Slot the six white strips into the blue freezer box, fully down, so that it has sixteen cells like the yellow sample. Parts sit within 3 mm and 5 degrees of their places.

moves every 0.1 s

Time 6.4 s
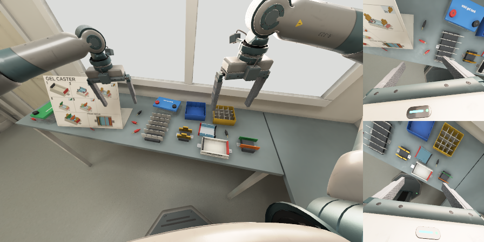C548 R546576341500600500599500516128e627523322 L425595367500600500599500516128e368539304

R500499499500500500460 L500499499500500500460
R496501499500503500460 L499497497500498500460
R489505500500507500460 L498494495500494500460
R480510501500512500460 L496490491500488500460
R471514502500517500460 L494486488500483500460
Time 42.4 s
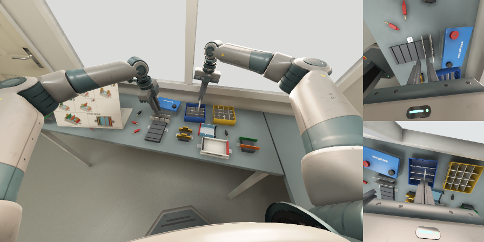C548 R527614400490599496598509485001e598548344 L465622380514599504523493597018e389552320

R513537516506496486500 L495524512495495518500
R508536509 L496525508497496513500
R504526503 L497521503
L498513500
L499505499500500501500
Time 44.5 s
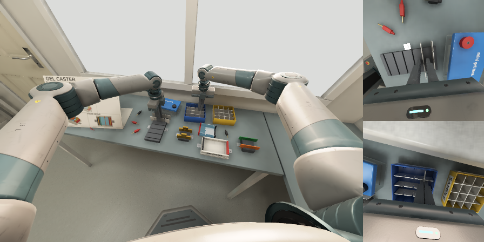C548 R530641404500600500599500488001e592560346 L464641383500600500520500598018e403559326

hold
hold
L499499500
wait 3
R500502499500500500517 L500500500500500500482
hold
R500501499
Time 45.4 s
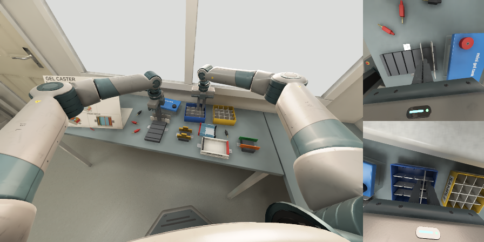C548 R530642403500600500599500488018e591560346 L464641383500600500520500598001e403559326

hold
R500496499 L500497499
R499487499 L500487499
R499475499 L500474499
R499459497500500501500 L500456498501500499500
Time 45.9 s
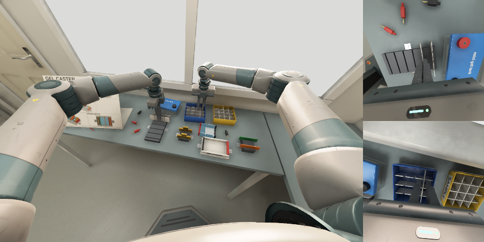C548 R530637403500600500599500488018e592559345 L464636383500600500520500598001e403557325

R498448494499501503500 L501443497502501497500
R493446487497503508500 L504439493503502492500
R488453480495504514500 L507444488505504486500e468479486
R485465474493506519500 L509457484506505481500
R484475472492506521500 L511470482507506478500
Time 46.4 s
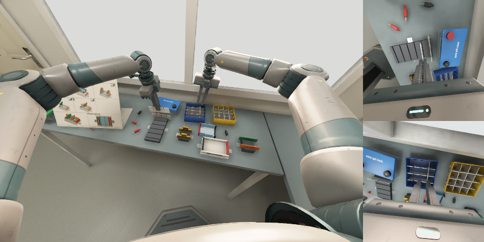C548 R526619397484599495597515483018e599552343 L467615380515599506523491597001e393548322

R484482472491507522500 L512479481507507477500
R483485471491507522500 L512484481507507476500
R483485472491507522500 L512485481507507476500
R483485472492507522500 L511485481508506476500
R484484472492507522500 L511484480508506476500
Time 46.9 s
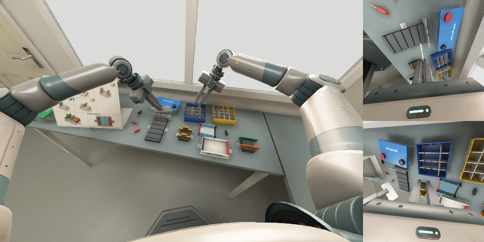C548 R520613386454588487586540470018e611558337 L472609373547587513526472592001e376556311

R484484472492507522500 L511484480508506476500
R485483472491506522500 L511484480507507476500
R485483472491506523500 L511484480507507476500
R485483473492506523500 L511483480507507475500
R485483473492507522500 L510483480508506475500
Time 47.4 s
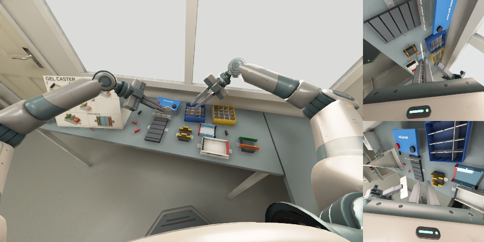C548 R514608376431570483570559458018e622567329 L476603366572568515523456587001e364569299

R485482473492507522500e521520478 L509482479508506476500e485536472
R486482473491507522500 L509482479508506476500e489536474
R486482474492507522500 L509482479508507476500
R487482474492507522500 L509482479508507476500
R487481474492507523500 L508481479508507476500
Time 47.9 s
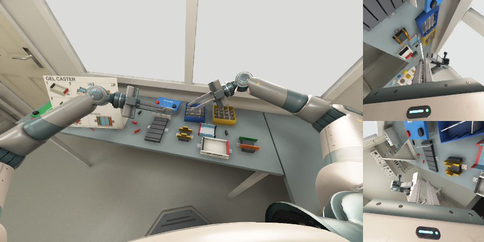C548 R508600365410541485542571444018e631575319 L480596357593535513512439578001e360584289

R488481474492506523500 L507481479508506476500
R488481475492506522500 L507482479507506477500
R487481475492506522500 L506483479507506478500
R482482476492507521500 L505486483506505482500
R477484478492506520500 L504489487504504486500
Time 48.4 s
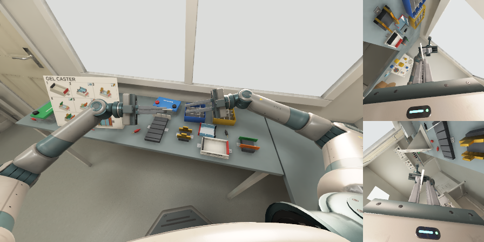C548 R502593355401511491514573433018e636587309 L483589350600506508499430572001e363602280

R474488483494504514500 L502493492503502491500
R475492489497503509500
R482496494e490509505
hold
hold
